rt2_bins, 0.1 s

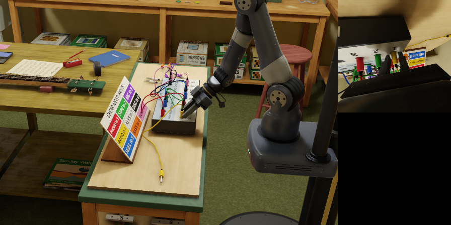R 435 -92 97, 68 25 -69, -33 94 2, 24. Base. Camera 379 1486 998, 7 -87 -49, -100 -9 2

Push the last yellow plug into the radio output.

0 126 127 130 128 128 128 189 128 128 128
